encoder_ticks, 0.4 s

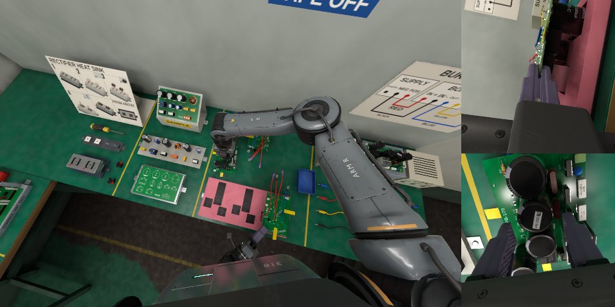R joints 81 4 -118 75 -59 -2 -1, 466 -12 54, 0 0 -100, -27 -96 0, 56. L joints -39 10 -46 87 -14 35 -119, 85 -139 62, 59 -81 3, 1 -2 -100, 2. Torso joints 513. Base. Camera 211 -7 817, 31 -4 -95, -14 -99 0
2964,2089,701,2900,1371,2027,2035,56,1600,2165,1527,3040,1892,2444,695,2,513,0,0,2048

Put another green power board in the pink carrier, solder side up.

2951,2083,695,2883,1382,2024,2026,56,1612,2161,1526,3016,1889,2465,695,0,513,0,0,2048
